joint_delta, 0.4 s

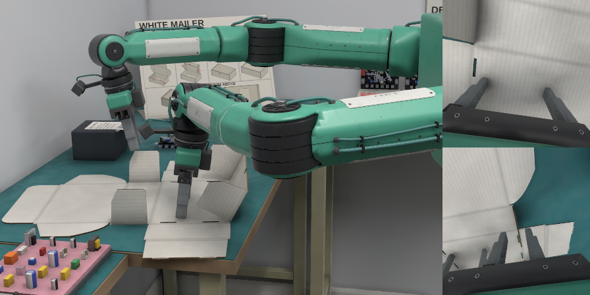R joints 93 17 -91 44 97 -103 29, 753 -194 95, -21 -1 -98, -1 -100 2, 32. L joints 85 13 -90 83 78 -85 70, 640 -20 16, 14 0 -99, -2 -100 0, 100. Torso joints 488. Base. Camera 549 1372 524, 1 -96 -27, -100 0 -2

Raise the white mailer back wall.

R471513502528488526513492 L491500494497493511498501 T499 B500500500
